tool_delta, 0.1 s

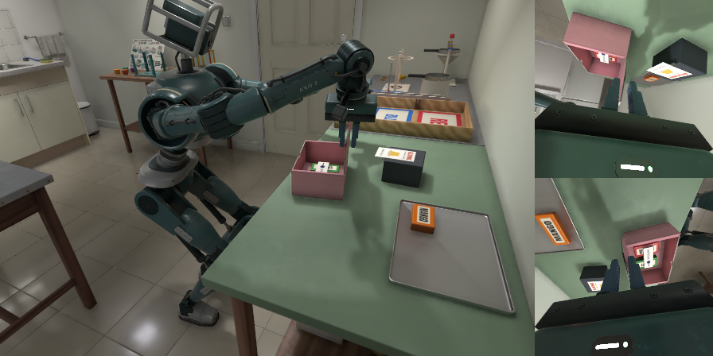R 186 309 731, 6 97 24, -96 0 27, 16. L 276 338 1062, -21 64 -74, 96 1 -27, 15. Base. Camera 1312, -2 48 88, 100 5 0

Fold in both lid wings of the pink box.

R500500513500500500500 L500500516 B500500500
